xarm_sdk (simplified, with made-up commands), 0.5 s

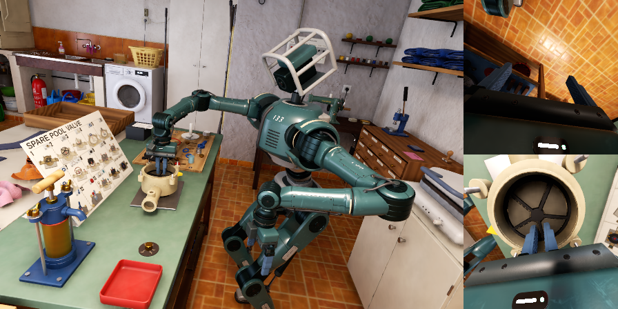R 537 -48 911, -1 -1 -100, 97 -26 0, 14. L 281 403 853, 0 0 -100, 0 100 0, 110. Base. Camera 602 989 1437, -30 -87 -38, -95 27 12
right.set_servo_cartesian([536.5, -48.3, 911.4, -179.8, 0.7, 74.8])
right.set_gripper_position(107)
left.set_servo_cartesian([280.6, 402.7, 853.2, -180.0, 0.0, -180.0])
left.set_gripper_position(850)
base.move(0.0, 0.0, 0.0)

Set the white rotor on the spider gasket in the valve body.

right.set_servo_cartesian([536.2, -49.1, 954.2, -179.8, 0.6, 74.8])
left.set_servo_cartesian([280.5, 402.6, 853.5, -180.0, 0.0, -180.0])
base.move(-0.1, 0.0, 0.0)
